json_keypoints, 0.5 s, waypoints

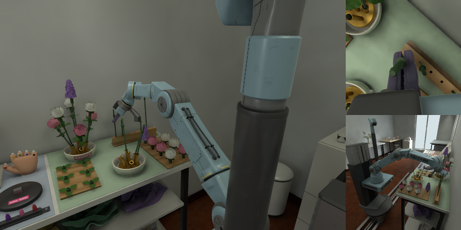R 796 47 141, 38 44 -81, 76 -64 1, 2. Base. Camera -179 392 534, 76 -55 -35, -59 -81 0
{"arm": {"points": [749.7, -6.0, 237.7, 787.3, 54.3, 140.4, 803.9, 40.4, 140.6]}, "base": [0.0, 0.0, 0.000]}

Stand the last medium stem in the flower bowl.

{"arm": {"points": [743.5, -4.1, 288.7, 782.3, 56.0, 191.8, 797.5, 43.1, 191.9]}, "base": [0.0, 0.6, 0.000]}
